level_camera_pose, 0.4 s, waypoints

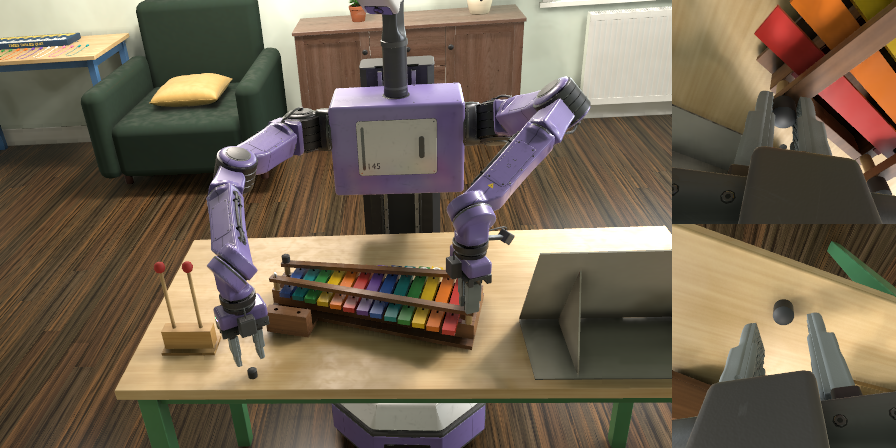R -246 853 1043, 0 100 1, -91 1 -42, 37. L 210 813 1112, 0 100 0, -26 0 96, 19. Base. Camera 913, -4 48 88, 100 8 0
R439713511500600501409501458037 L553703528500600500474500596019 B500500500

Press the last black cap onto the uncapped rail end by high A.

R439720511501600500409501458037 L553704528500600500474500596000
